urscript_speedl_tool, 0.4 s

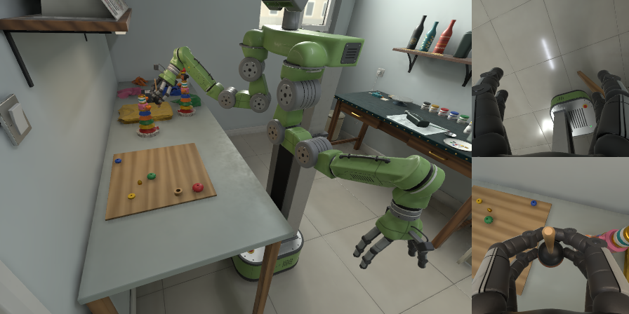R -393 397 1115, -54 73 -42, -62 0 79, 0, tips 18 -10 142, 18 4 140, -18 25 146, -18 -24 146. L 434 540 345, 9 98 -17, -100 9 1, 126, tips 18 74 147, 18 -74 147, -18 -74 147, -18 74 147. Base. Camera 664, 2 56 83, 100 -4 0

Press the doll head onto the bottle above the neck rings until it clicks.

speedl(in_tool([-0.011, 0.217, -0.086, 0.00, 0.00, 0.00]), a=5) # right
rq_move(255) # right
set_thumb([0.000, -0.003, 0.001]) # right
set_index([0.000, 0.000, 0.000]) # right
set_middle([0.000, 0.002, 0.001]) # right
set_ring([0.000, -0.003, 0.000]) # right
speedl(in_tool([-0.001, 0.001, -0.001, 0.00, 0.00, 0.00]), a=5) # left
rq_move(0) # left
set_thumb([0.000, 0.000, 0.000]) # left
set_index([0.000, 0.000, 0.000]) # left
set_middle([0.000, 0.000, 0.000]) # left
set_ring([0.000, 0.000, 0.000]) # left
set_base([0.000, 0.000, 0.000])
